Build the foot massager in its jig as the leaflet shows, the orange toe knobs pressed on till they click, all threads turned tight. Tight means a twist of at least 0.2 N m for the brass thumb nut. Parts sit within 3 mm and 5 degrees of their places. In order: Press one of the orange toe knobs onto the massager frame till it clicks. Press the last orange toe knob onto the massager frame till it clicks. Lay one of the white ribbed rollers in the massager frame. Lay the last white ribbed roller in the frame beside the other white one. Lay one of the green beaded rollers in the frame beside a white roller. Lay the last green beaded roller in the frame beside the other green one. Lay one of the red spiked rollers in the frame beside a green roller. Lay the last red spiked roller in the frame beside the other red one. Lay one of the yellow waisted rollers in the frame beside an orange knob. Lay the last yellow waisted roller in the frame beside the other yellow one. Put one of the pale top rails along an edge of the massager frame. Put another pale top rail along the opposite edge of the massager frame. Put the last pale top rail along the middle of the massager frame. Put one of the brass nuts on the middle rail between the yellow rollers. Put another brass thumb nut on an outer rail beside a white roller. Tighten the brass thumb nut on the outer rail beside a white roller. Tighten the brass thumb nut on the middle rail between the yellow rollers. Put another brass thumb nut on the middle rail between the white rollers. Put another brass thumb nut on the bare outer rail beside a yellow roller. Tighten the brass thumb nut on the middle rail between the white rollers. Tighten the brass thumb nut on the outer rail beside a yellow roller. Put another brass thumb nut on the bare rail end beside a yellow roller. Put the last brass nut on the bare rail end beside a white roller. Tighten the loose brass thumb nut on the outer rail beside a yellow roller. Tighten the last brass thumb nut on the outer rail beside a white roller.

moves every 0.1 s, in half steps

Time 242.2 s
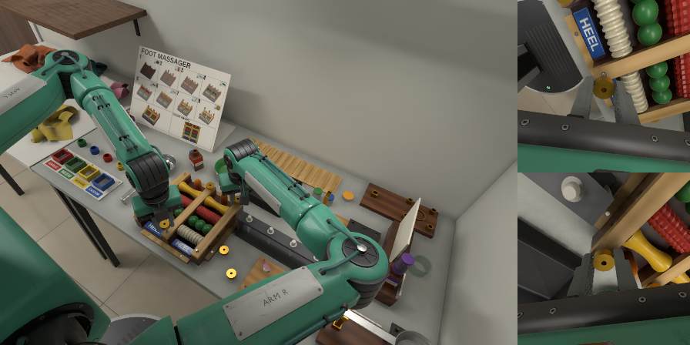C546 R495679384497599511405500469026e545612299 L445674356500600500589500546026e382599420

R498510499500548500500e495500509 L498528499
R498504499500592500500 L498520499
R498504499500616500500 L498516499
R498504499500622500500 L498516499500508500500
R498504499499624502500 L498510499500550500500e504496498
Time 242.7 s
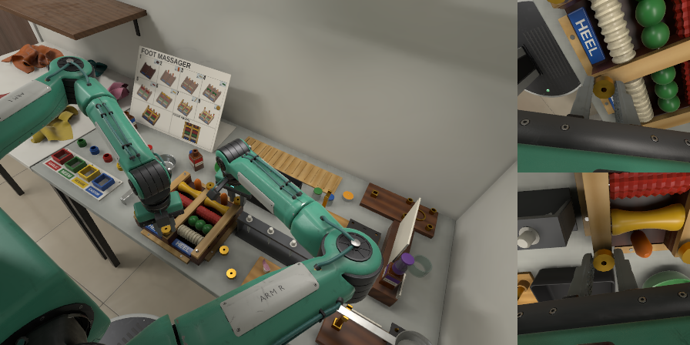C546 R495679384507599510415500553026e543613302 L445680356500600500591500541026e382603420

R498504499499624502500 L498502499500594500500e504484498
R498504499497624500500 L498502499500618500500
R498504499498622499500 L497502500500622500500
R498504499500622500500e484514520 L497502500500624500500e504486495
R498504499500622500500 L497502500500624500500
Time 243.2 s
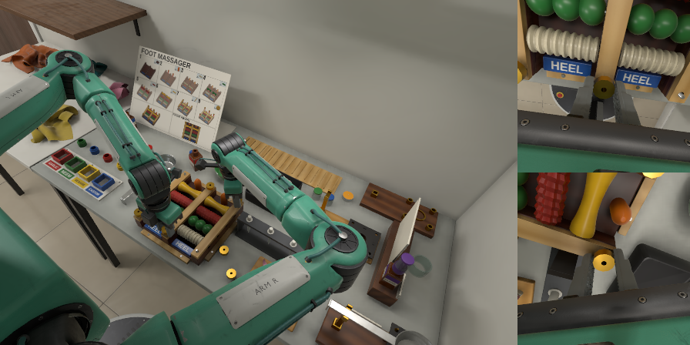C546 R495679384512599499510500600026e539616307 L445680356500600500580500440026e383599420

R498504499499622502500 L497502500500622500500
R498504499499622502500 L497502500502622501500e504488498
R498504499500624500500e492518507 L498502499502624501500
R498504499498622499500 L498502499500622500500
R498502499497622500500 L498502499500624500500
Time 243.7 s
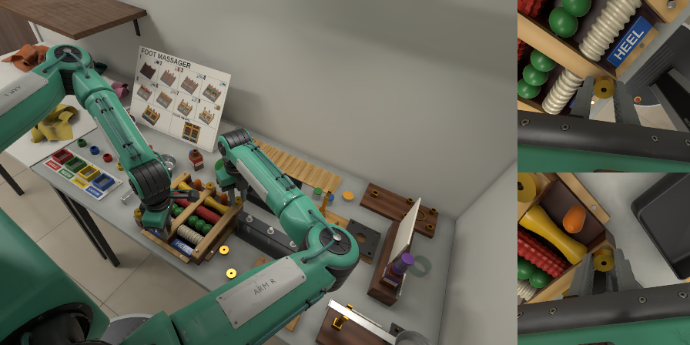C546 R495679384504599489593500536026e537621309 L445680357500600500481500402026e384595419

R498502499499624502500 L500502500500624500500e505488497
R498502499500622500500e504518488 L500502500500622500500
R498502499500622500500 L498502499500622500500
R498502499500622500500 L498502499500622500500
R498502499500624500500e508520478 L498502499500624500500e504490495
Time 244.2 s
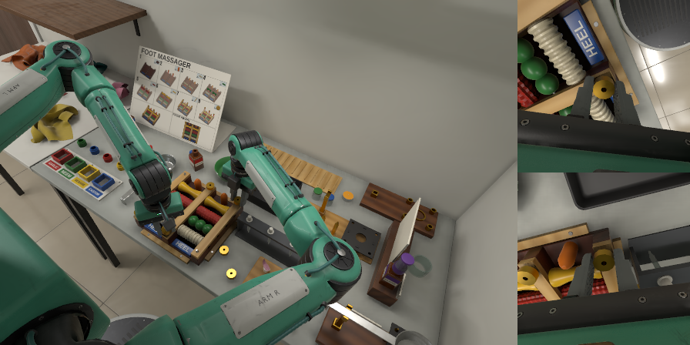C546 R495679384493599491581500442026e539626306 L445680357500600500407500463026e385593419

R498502499500622500500 L498502499500624500500
R498502499500624500500 L498502499500624500500
R498502499499622502500e508518478 L498502499500622500500e504492498
R498502499499624502500 L498502499500624500500
R498502499500622500500 L498502499500622500500
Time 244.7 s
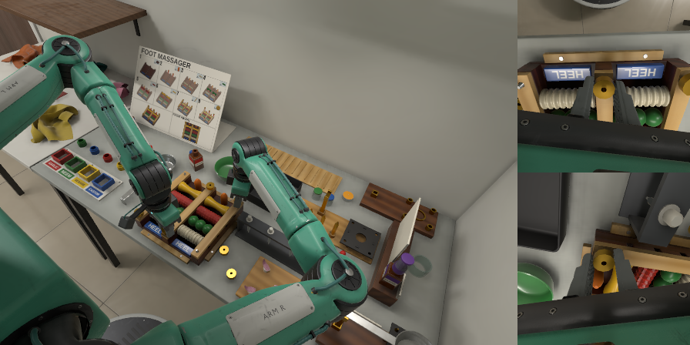C546 R495679384489599504473501404026e541630299 L445680357500600500434500575026e386589418

R498502499498614499500 L498502499500622500500e501492498
R498502499499574502500 L498502499500622500500
L498502499500622500500e507492495
R498502499500506500500 L497502497500624500500
L497502497500616500500
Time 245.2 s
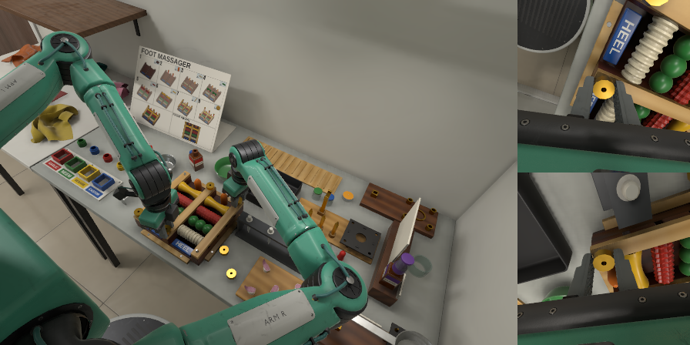C546 R495679384491599509435501424026e542633297 L445680356500600500538500593026e387587417

L498502499500574500500
hold
L498502499500504500500
hold
L498502499500500500510
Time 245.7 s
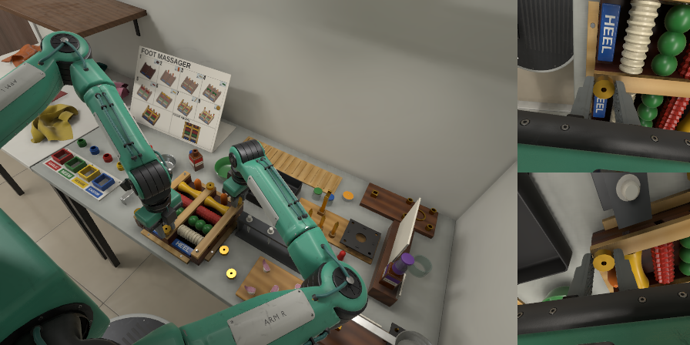C546 R495679384491599509435501424026e542633297 L445680356500600500557500582026e387587417

hold
L498502499500490500500
L498500499500450500500e500498500
L497498500500406500500
L498498499500382500500
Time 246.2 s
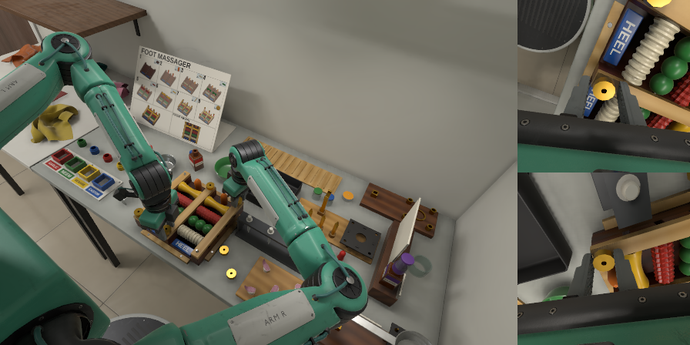C546 R495679384491599509435501424026e542633297 L445680356500600500516500599036e387587417

L498498499500376500500e493510505
L498498499500374500500
R498502499498500499510 L498498499500376500500
R498502499498500499509 L498498499500378500500e499508502
R498502499500490500500 L500498500500376500500
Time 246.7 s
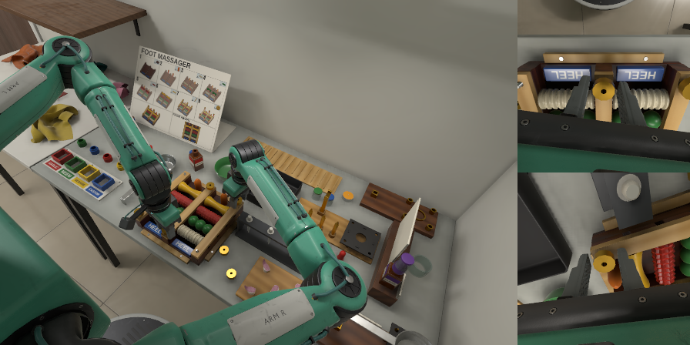C546 R495680384491599508436500424035e541633297 L445680356500600500417500557036e386590418

R498498499504450495500e502486504 L500498500500378500500
R498498499508406491500 L498500499500378500500
R498496499509384489500 L498500499500378500500e500510500
R497498497509378489500 L498498499500376500500
R498498499509378489500e501480508 L498498499502376501500
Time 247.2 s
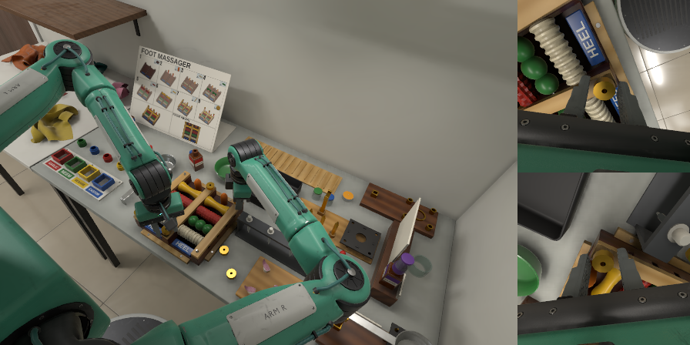C546 R495680384493600507520508402035e542629298 L445680357500600500413500450036e385592419

R498498499508378491500 L497498497500378500500
R498498499505378491500 L498500499500378500500
R498498499505376491500e500482510 L497500500500376500500e495512503
R498498499506376492500 L498498499500376500500
R498498499506380492500 L500498497500378500500
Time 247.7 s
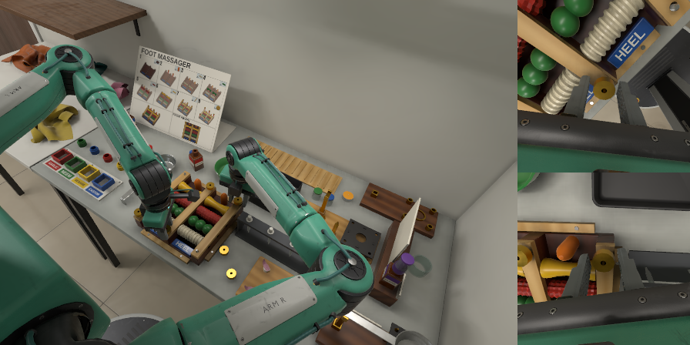C546 R494680384495600505597506476035e542624300 L445680356500600500507500400036e384596419

R498498499506378492500e498484509 L500498497500378500500e496514502
R498498499503378493500 L498498499500378500500
R500498497503378493500 L497498500500380500500
R498498499502378494500e498486509 L498500499500392500464e495514503
R498498499502376494500 L498500499500430500500
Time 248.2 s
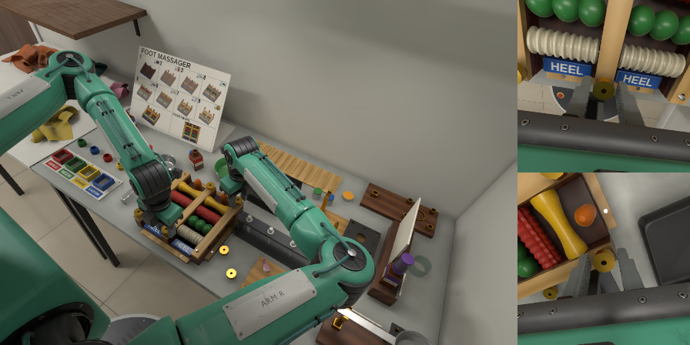C546 R494680384497600502565500576035e542620302 L445680357500600500589500455026e383599420

R498498499504378495500 L498498499500482500500
R498498499504376495500e498490506 L498498499500546500500
R498498499501384496500 L498498499500588500500
R498498499500426497500 L498498499500570500500
hold
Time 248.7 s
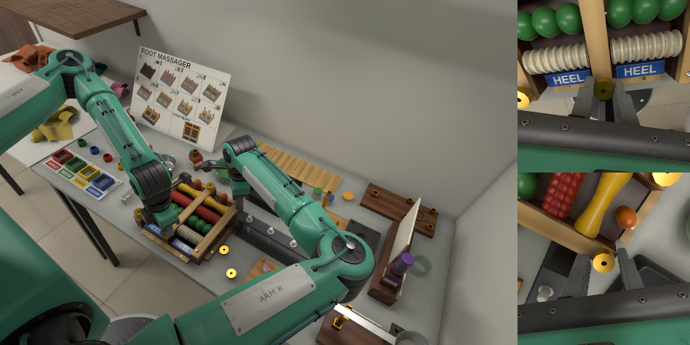C546 R495680384498600501482499598035e542618304 L445680357500600500565500424024e384598420

hold
L498498499500500500500
hold
R498498499501492498500 L498498499500508500500
R498498499501450498500 L498498499500550500500e500492500
R498498499500406497500e498490506 L498498499500594500500
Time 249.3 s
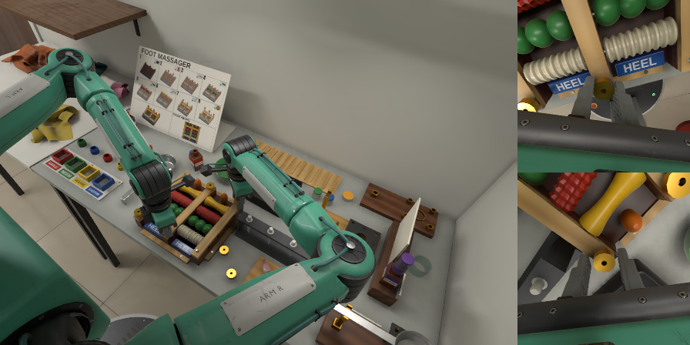C546 R495680384499600501459499591035e542617303 L445680357500600500544500410024e384598420

R498498499500392497500 L498498499500618500500
R497496500500404497465 L498498499500622500500e500490500
R498498499500440500500e498492506 L498498499500622500500e501486498
R498498499500484500500 L498498499500624500500
R498498499500546500500 L498498499500624500500e500488500
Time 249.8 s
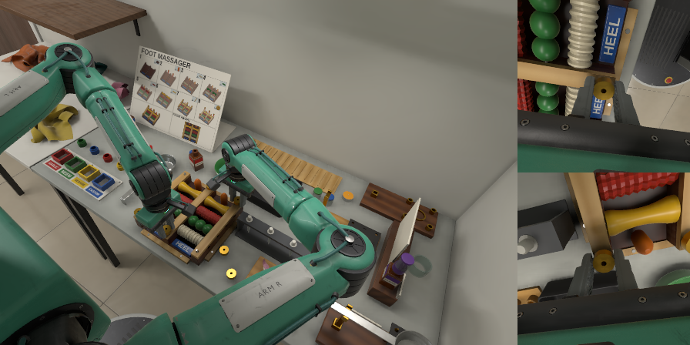C546 R495680384500600500419500559026e541615305 L445680356500600500440500420024e385594419

R498498499500596500500 L498498499500624500500
R498498499500620500500 L497498500500624500500e503488497
R498498499500622500500 L497498500500622500500
R498498499498622499500 L497498500500622500500
R498498499498624499500e497510503 L497498500500622500500e501490498
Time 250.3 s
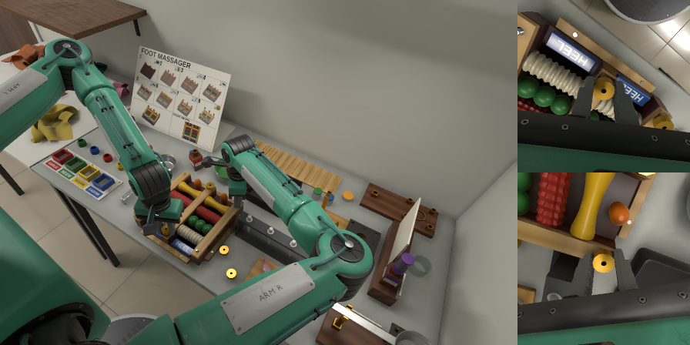C546 R494680384500600500502500600026e541618304 L445680356500600500400500509024e386591418

R498498499499624502500 L497498500500624500500
R498498499499622502500 L498498499500622500500
R500498497497624500500e497510500 L498498499500624500500e503490497
R500498497497624500500 L498498499500622500500
R500498497497624500500 L498498499500624500500
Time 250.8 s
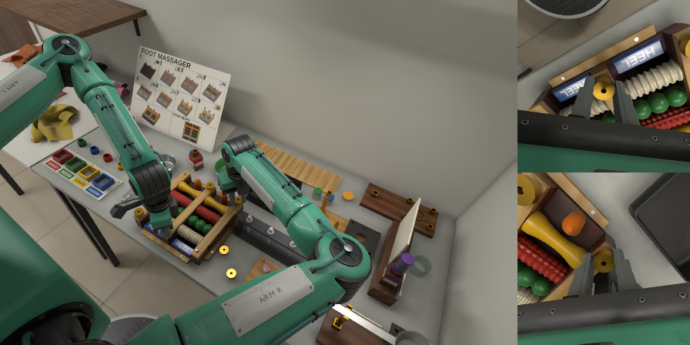C546 R495680384500600500595500531026e541620304 L445680356500600500475500597024e387589418

R498498499499622502500 L498498499500622500500e503492497
R497498497500624500500e497512500 L498498499500624500500
R497498497500624500500 L498498499500616500500
R497498497499624502500 L498498499500576500500
R497498497499622502500e495514503
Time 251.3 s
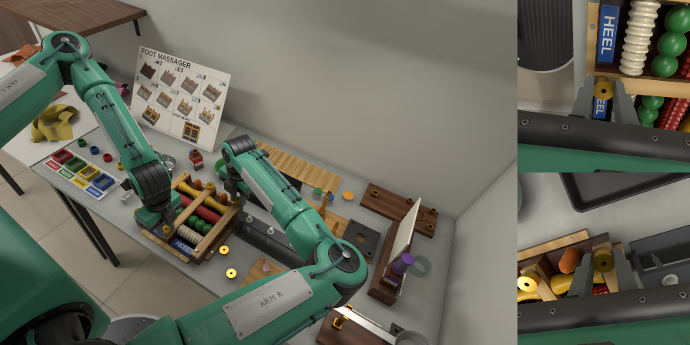C546 R495680384500600500569500428026e540624303 L445680357500600500559500580024e387587417

R497498497499624502500
R497498497500622500500
R497498497498624499500
R497498497497624500500e493518502
R497498497499622502500
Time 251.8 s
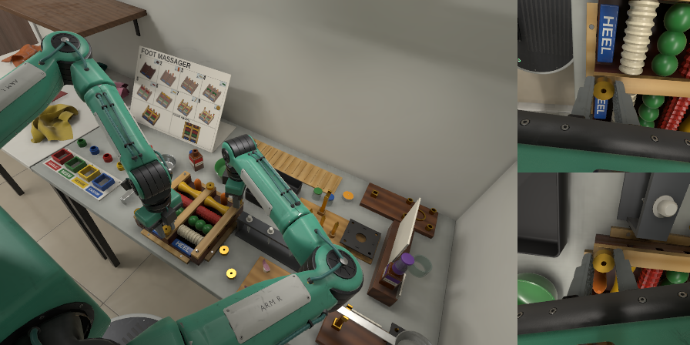C546 R495680384500600500465500406026e540629303 L445680357500600500559500580024e387587417

R497498497500616500500
R498498499500574500500
hold
R498498499500504500500
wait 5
L500498497
hold
hold
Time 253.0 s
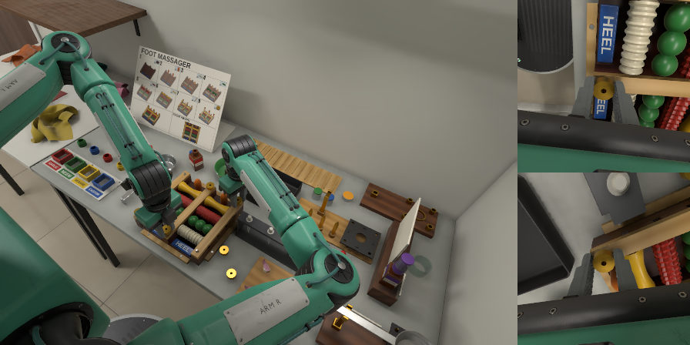C546 R495680384500600500429500430026e539632303 L445680357500600500559500581024e387587417

L500498497500500500511
L500498497500492500500
L498498499500452500500
L498500499500406500500e500506500
L498500499500382500500
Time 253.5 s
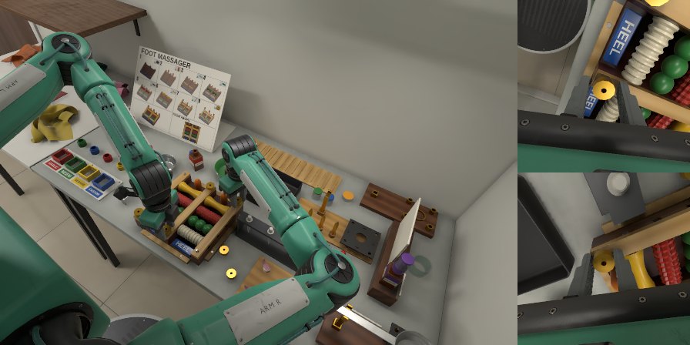C546 R495680384500600500429500430026e539632303 L445680356500600500518500598035e387587417

L498498499502378501500
L498498499502376501500e497510503
R498498499500500500510e499496504 L498498499501376498500
R498498499500500500509e499494504 L498498499501378498500
R498498499500492500500e499496504 L498498499500378500500
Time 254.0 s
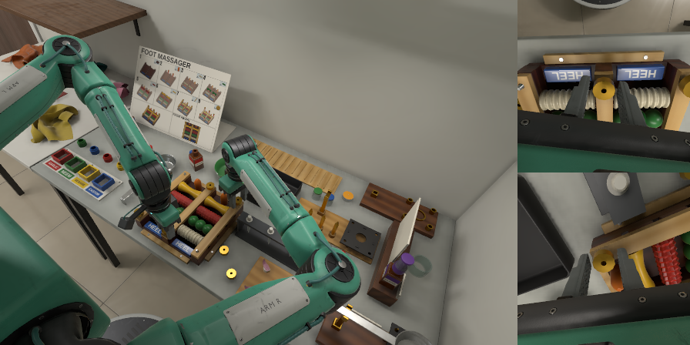C546 R495680384500600500429500429035e539631303 L445680356500600500420500559035e386589418

R498498499500450500500e500494503 L498500499500378500500
R498498499500406500500 L498500499500376500500
R498498499500382500500e502478507 L498498499500376500500
R498498499500378500500 L498498499500378500500
R498498499502378501500 L498498499500378500500e500506500
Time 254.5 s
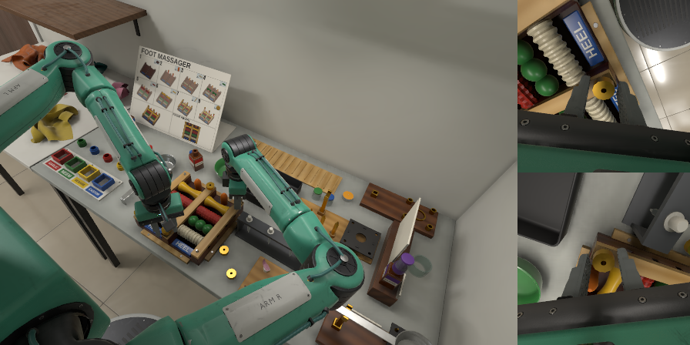C546 R494680384500600500511500401035e540627303 L445680356500600500411500454035e385593419

R498498499502378501500 L498500499500376500500
R500498497500376500500 L500498497500376500500
R500498497500378500500e503486503 L498500499500378500500
R497498500502378501500 L498498499500378500500e496512502
R498498499502378501500 L498498499500378500500
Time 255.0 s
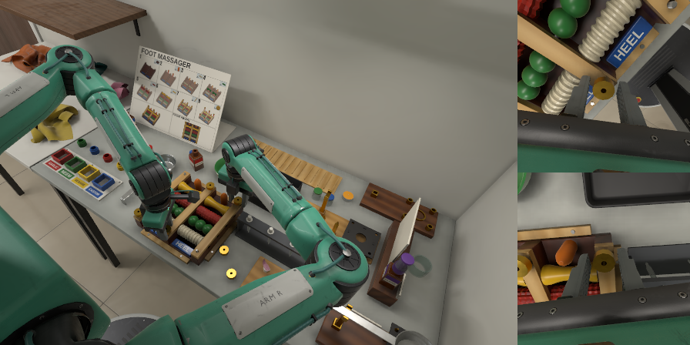C546 R494680384500600500594500466035e541623304 L445680356500600500503500400035e385596419

R498498499501378498500 L500498497500378500500
R498498499501376498500e501484506 L498500499500376500500e497514503
R498498499500378500500 L498498499500378500500
R500496500500378500500 L498498499500386500465
R500498497500378500500e500488503 L498498499500428500500
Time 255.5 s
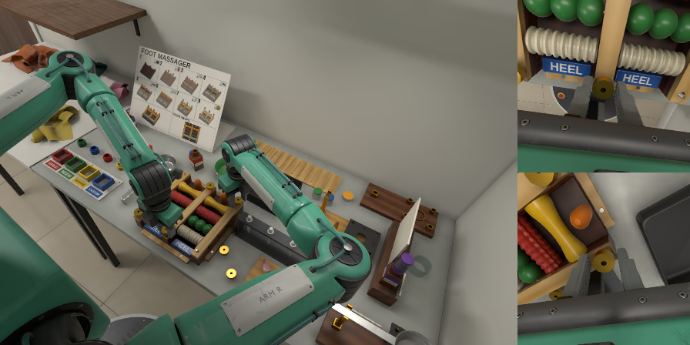C546 R495680384500600500572500570035e541620304 L445680356500600500589500454026e384599420

R498498499502376501500 L498498499500480500500
R498498499502376501500 L498498499501544498500e500488500
R498500499501386498500 L500498497500586500500
R500498497501426498500 L500498497500570500500
hold
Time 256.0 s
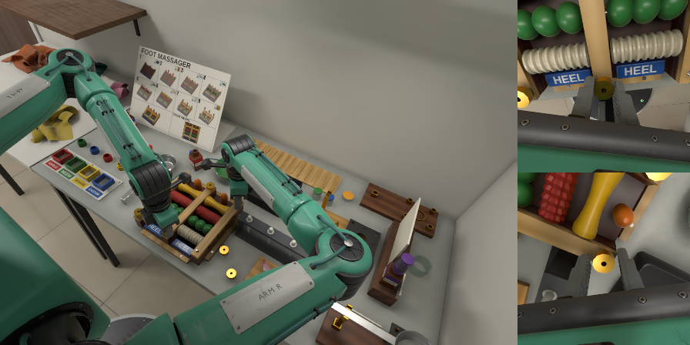C546 R495680384500600500491500600035e541617304 L445680356500600500565500424024e384598420

R498498499500496500500
R498498499
hold
hold
hold
R498498499502450501500e499490504 L500498497500550500500
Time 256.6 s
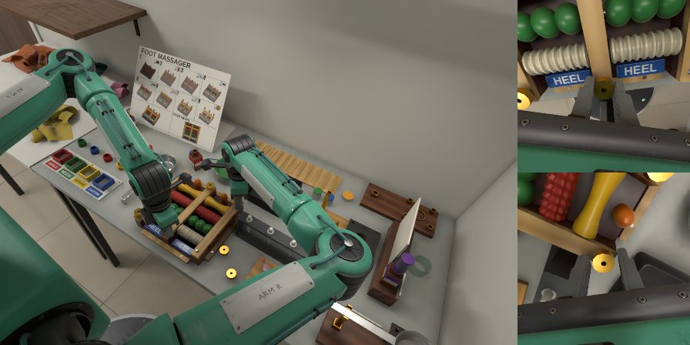C546 R494680384500600500487500599035e541617304 L445680356500600500562500422024e384598420

R498498499502400501500 L500500497500600500500
R500496497500378500500 L500500497500622500500e504486498
R500498497500386500465 L500498497500624500500
R498498499502424501500 L500500497500624500500
R498500499502476501500 L500500497500624500500e500490500
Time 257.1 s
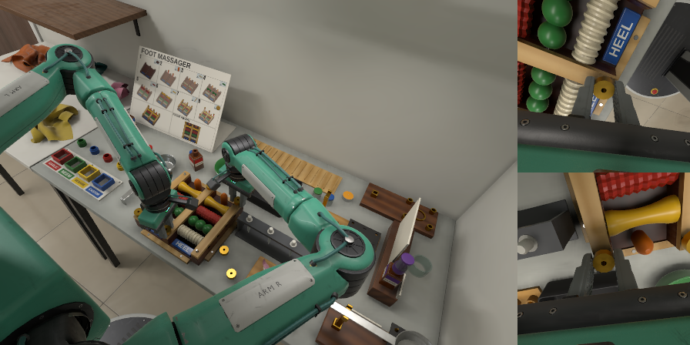C546 R495680384500600500416500554026e541615305 L445680357500600500459500409024e385595419

R498500499500540500500e499502502 L500500497500624500500
R498500499500594500500 L500500497500624500500
R498500499500618500500 L500500497500622500500
R498500499500624500500 L500500497500622500500e505488497
R498500499498624499500 L500500497500624500500
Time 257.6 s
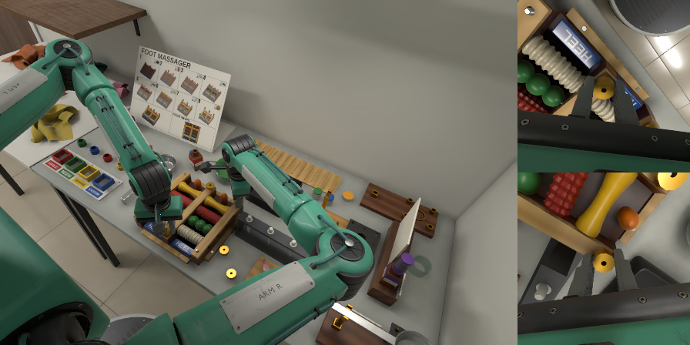C546 R494680384500600500489500599026e541617304 L445680357500600500400500497024e386592418

R498500499498622499500e496508505 L500500497500624500500
R498500499498622499500 L498500496500624500500
R500500497500622500500 L498500496500622500500e507490495
R500500497500624500500 L498500496500624500500
R500500497499626502500e497514500 L497500497500626500500
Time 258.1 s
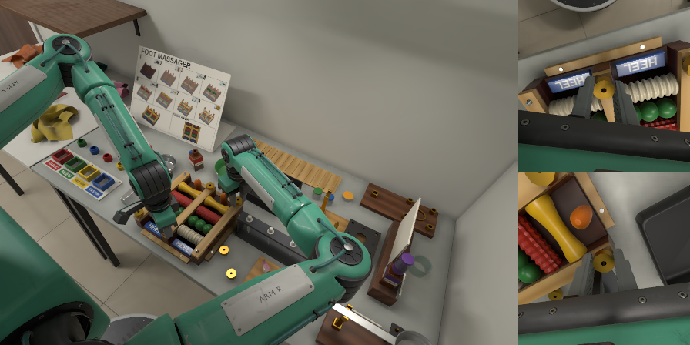C546 R495680384500600500584500554026e541620304 L445680357500600500454500589024e387589418

R500500497499624502500 L497500497500624500500
R500498497499624502500 L497500497500624500500
R498498496497624500500e496514502 L497500497500624500500e503490497
R498500496497624500500 L497500497500616500500
R497500497500624500500 L498500499500574500500
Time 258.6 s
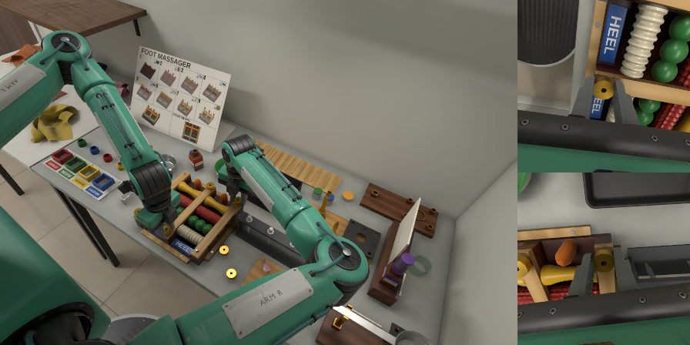C546 R495680384500600500585500447026e541623304 L445680356500600500556500583024e387586417

R497500497500622500500e497518497 L498500499500528500500
R497498497499622502500
R497498497499624502500
R497498497499624502500e496518499
R497498497498624499500
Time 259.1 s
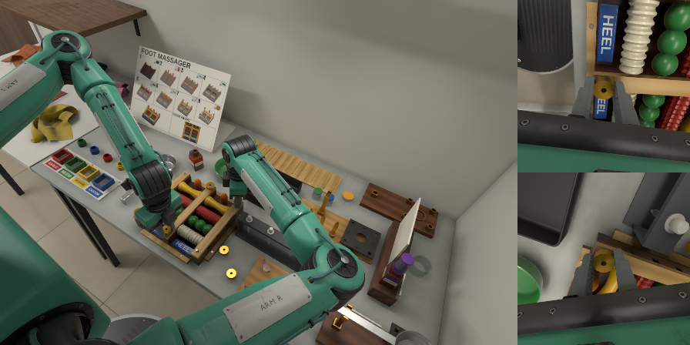C546 R495680384500600500489500401026e540628303 L445680356500600500560500580024e387586417

R497500497498624499500
R497500497499614502500e494516501
R497500497499572502500
R498498499500528500500
hold
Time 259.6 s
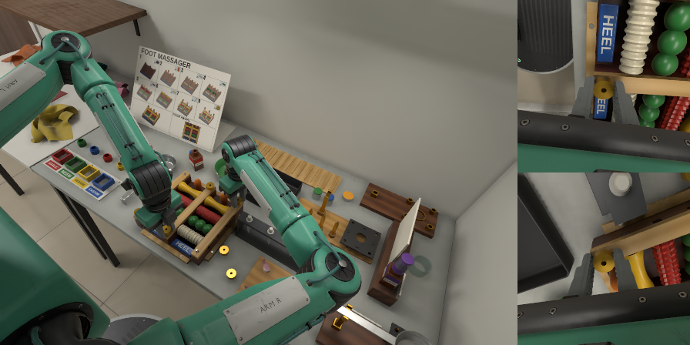C546 R495680384500600500430500428026e539630303 L445680356500600500560500580024e387586417

hold
R498498499500498500510
R498498499500490500500
R498498499500450500500
R498498499500406500500
R498498499500384500500e502480507
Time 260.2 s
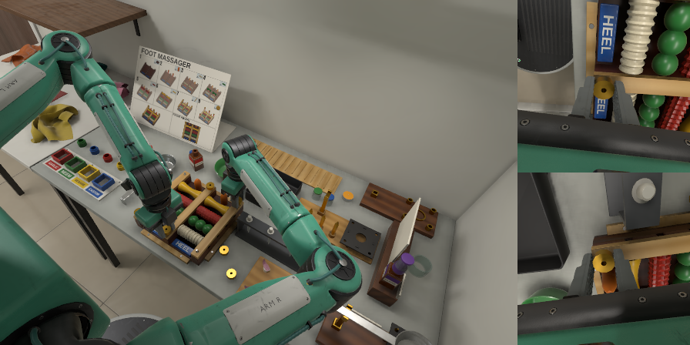C546 R495680384500600500459500409034e539629303 L445680356500600500560500580024e387586417

R498498499500378500500
R498498499500378500500
R498498499502376501500 L498500499500500500511
R498498499502378501500e503482503
R498500499500376500500 L498500499500492500500
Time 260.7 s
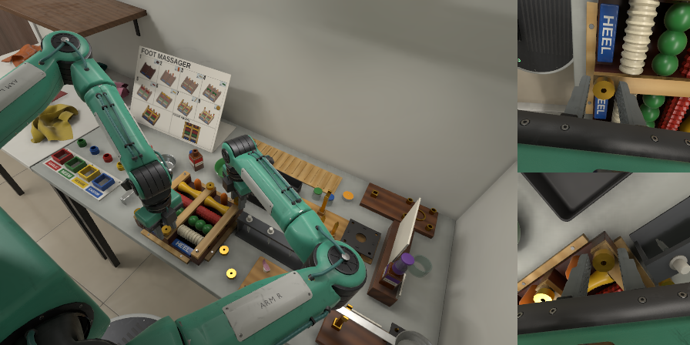C546 R495680384500600500554500416036e540625303 L445680356500600500560500580035e387587417

R498498499500376500500 L498498499500452500500
R497498497500376500500e502488501 L498498499500406500500
R498498499500378500500 L498498499500382500500
R498498499501378498500 L498498499500378500500e500506500
R498498499502376501500 L498498499502378501500
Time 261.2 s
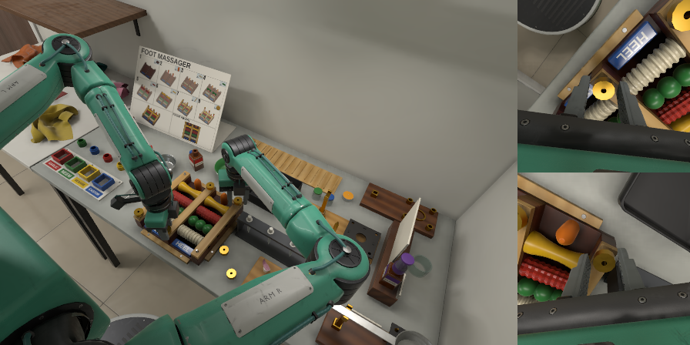C546 R494680384500600500597500524036e541621304 L445680356500600499485501599035e387588418

R500496500502376501500e501482506 L500498497503376500500
R501500498500378500500 L500500497501378498500
R498498499501376498500 L498498499500376500500e495510503
R497498497501376498500 L497498500500376500500
R498498499502376501500 L498500499500376500500
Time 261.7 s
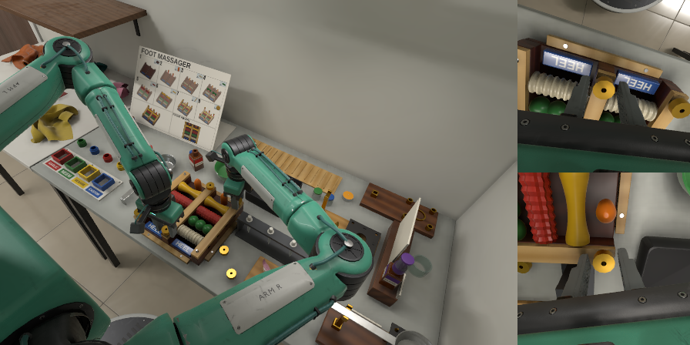C546 R494680384500600500521500598036e541617304 L445680357500600500404500529035e386590418

R498498499502378501500e500490503 L500500497500378500500e497512503
R498498499500378500500 L498498499500376500500
R498496499501376498500 L498498499500376500500
R498498499500376500464 L498498499500376500500e495514503
R498498499502382501500 L498500499500378500500
